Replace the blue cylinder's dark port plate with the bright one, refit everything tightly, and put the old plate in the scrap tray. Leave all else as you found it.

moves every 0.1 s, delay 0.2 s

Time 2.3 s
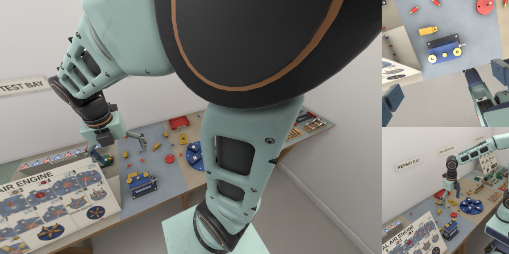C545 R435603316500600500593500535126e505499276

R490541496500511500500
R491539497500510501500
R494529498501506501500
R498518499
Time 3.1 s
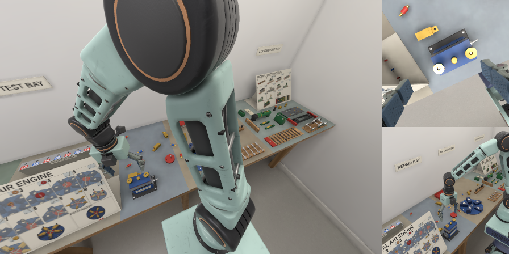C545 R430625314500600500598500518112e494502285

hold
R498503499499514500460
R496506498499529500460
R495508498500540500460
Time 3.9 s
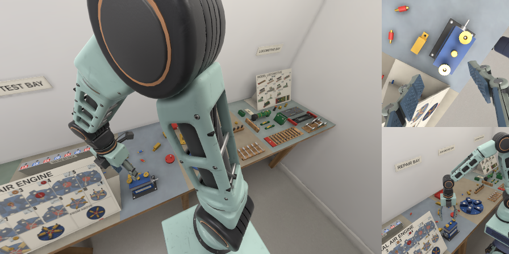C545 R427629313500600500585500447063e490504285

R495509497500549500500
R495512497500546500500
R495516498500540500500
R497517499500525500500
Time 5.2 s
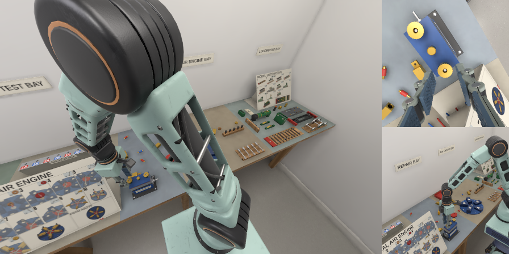C545 R424640311500600500506500400035e480507285

hold
hold
R500500500500495500500
R500499500500487500500
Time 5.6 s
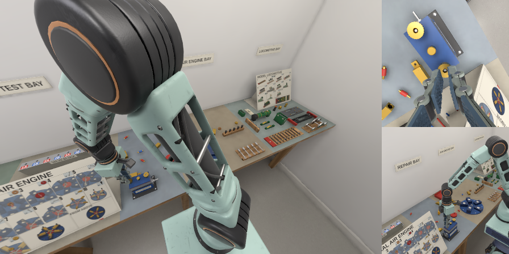C545 R425640311500600500506500400012e480507285

R500499500500474500500
R500500500500459500500
R501500501500450500500
R501500501500446500500
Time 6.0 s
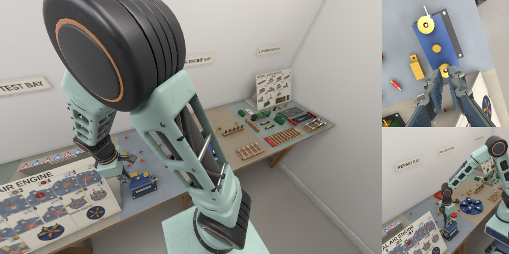C545 R425640311500600500534500406012e481507286

R501500500500446500500
R500500500500447500500
R500500500500446500500
R501500500500447500500e507502514
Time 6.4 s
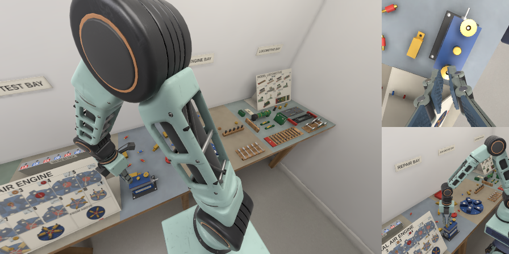C545 R425640312500600500595500469012e483507291

R501500500500446500500
R501500501499446500500
R500500500499446500500
R500500501500446501500
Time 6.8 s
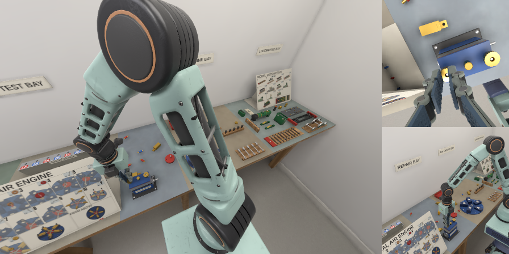C545 R425640311500600500592500539012e485508295

R501500500500446501500
R501500500500447500500
R501500501500447500500
R500500501500446500500
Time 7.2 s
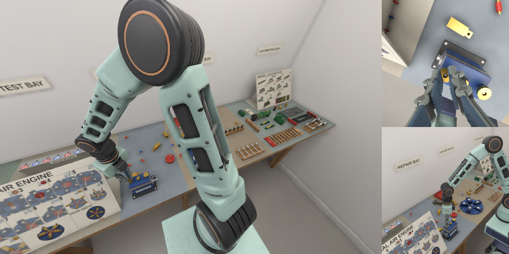C545 R425640312500600500526500597012e488510302

R501500500500447500500e507506518
R500500500500446500500
R501500501500446500500
R501500501500447500500
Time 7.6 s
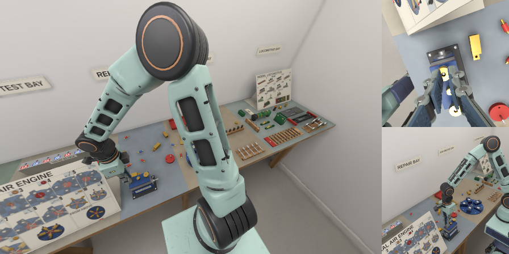C545 R426640312500600500455500590012e491511307

R501500500500446500500
R500500500500446501500e509512522
R500500500500446501500
R501500501500447500500
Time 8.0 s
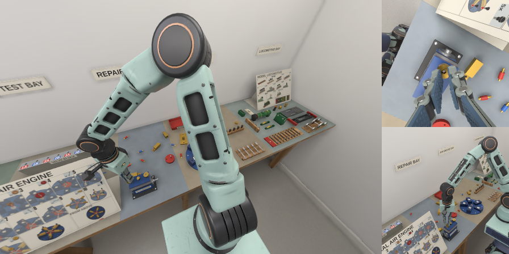C545 R426640312500600500404500529012e494515315

R501500500500447500500
R501500500500447500500
R501500500500458500500
R500500500500480500500
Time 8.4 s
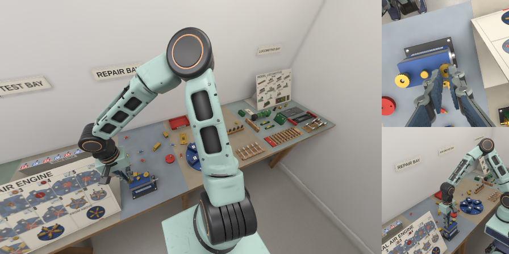C545 R426640312500600500413500451012e498521325

R500500500500495500500
R500500500
hold
R500500500500505500521
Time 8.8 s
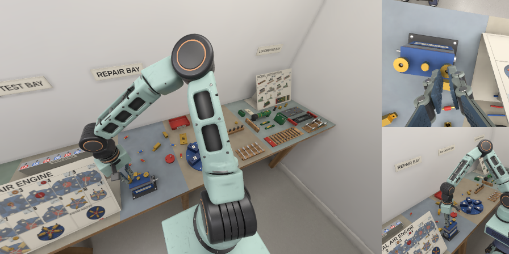C545 R426640312500600500430500428012e499524329

R500499499500513500500
R500499499500525500500
R499499498500541500500e495488485
R499499499500550500500
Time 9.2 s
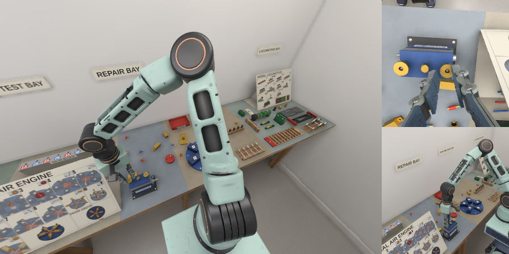C545 R426639312500600500421500438030e499523327

R500500499500553500500
R500500499500554500500
R500500499500553500500
R500500499500553499500
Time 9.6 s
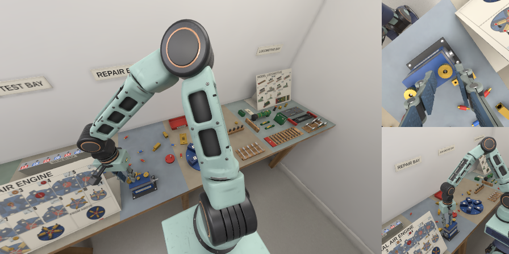C545 R426639311500600500402500519033e495516317

R500500499500554500500
R499500499500553500500
R500500499500552500500
R500500500500553500500e495495487
